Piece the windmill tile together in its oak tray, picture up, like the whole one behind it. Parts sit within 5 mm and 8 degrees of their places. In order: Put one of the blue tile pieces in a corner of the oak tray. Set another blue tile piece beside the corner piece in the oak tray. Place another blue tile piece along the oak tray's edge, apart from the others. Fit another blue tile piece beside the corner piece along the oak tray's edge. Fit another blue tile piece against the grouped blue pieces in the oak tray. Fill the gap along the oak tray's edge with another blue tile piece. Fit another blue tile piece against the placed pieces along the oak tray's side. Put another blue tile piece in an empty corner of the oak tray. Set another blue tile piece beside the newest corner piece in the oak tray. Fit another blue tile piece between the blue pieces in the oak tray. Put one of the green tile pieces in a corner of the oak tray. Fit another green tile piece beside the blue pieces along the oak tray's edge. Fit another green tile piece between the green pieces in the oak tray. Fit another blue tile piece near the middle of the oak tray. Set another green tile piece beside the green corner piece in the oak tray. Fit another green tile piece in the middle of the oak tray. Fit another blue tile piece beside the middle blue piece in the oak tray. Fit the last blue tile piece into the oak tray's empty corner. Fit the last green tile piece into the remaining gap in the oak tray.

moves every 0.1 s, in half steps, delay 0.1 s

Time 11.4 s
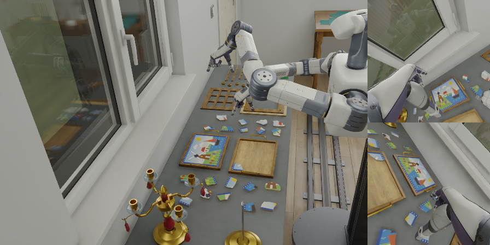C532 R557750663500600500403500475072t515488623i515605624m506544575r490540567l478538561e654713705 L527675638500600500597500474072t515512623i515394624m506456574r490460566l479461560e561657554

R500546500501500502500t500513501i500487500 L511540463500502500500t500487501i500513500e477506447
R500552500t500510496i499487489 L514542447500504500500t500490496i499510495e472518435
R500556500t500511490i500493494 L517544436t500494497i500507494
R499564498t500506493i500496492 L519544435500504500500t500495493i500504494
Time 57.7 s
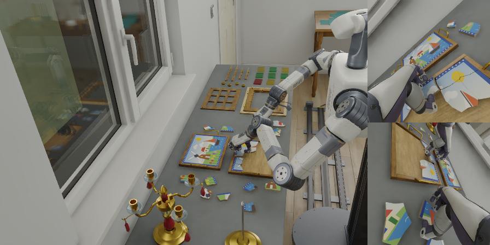C532 R582780658493599511417500444035t515513611i515581612m506543574r490540566l478539559e670705709 L546777608500600500595500468024t517481607i517428608m506455563r490457556l478458551e582743518

R500512500
R500508500
R500502500
hold
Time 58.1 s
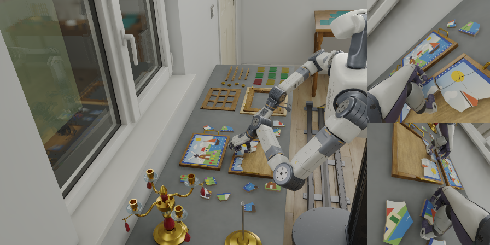C532 R582782658493599511418501443035t515513611i515581612m506543574r490540566l478539559e669706709 L546777608500600500595500468024t517481607i517428608m506455563r490457556l478458551e582743518

hold
R500500500t501505495i501496495 L501500502
R500502500 L501502502
Ri501496497 L501506502
Rt500505499i500495500 L500508500
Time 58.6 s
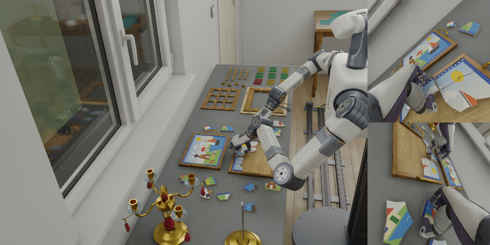C532 R582782658493599511418501443028t516517607i516577607m506543574r490540566l478539559e669706708 L546778608500600500595500468024t517481607i517428608m506455563r490457556l478458551e582743518

Rt500505500i500495500 L500506500
Ri500495500 L500506500
R500500500t500503499i500496499 L500506500
Rt500507498i501492497m500500497r500500497l501501498 L499508498
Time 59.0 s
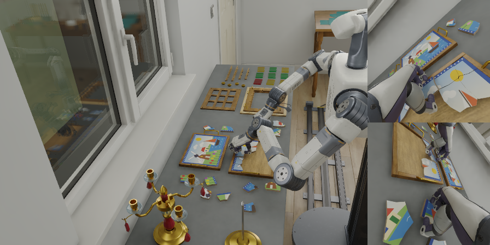C532 R582782658493599511418501443025t516519607i516574608m506543574r490540566l478539559e669706708 L546779608500600500595500468024t517481607i517428608m506455563r490457556l478458551e583743518

Rt501512497i502489496l501501497
Rm500500497
Ri502488496m500500497r500500497l501501498 Lt501488496i501511497
Rt501512496m500500497l501501498
Rm500500497r500500497l500500498
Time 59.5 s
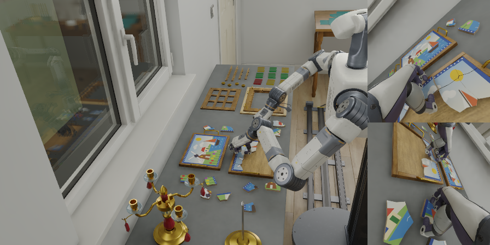C532 R582782658493599511418501443025t516518607i516574608m506543570r490540562l479540556e669706708 L546779608500600501595500468024t517481607i517428607m506455563r490457556l478458551e583743518

Rm500500497r500501497l500500498
hold
Rm500500497r500501497l500501498
hold
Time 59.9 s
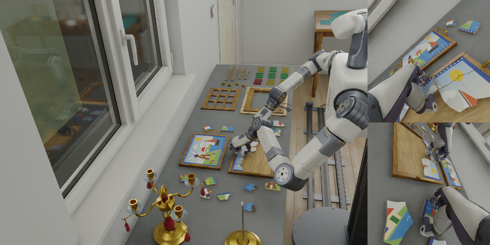C532 R582782658493599511418501443025t516519607i516575608m506543566r490541558l478540553e669706708 L546779608500600501595500468024t517480607i517427608m506455563r490457556l478458551e583743518

L499504498500500500500
Rm500501498r500501499l500501498
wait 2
L497504497
L499504496
L499504496
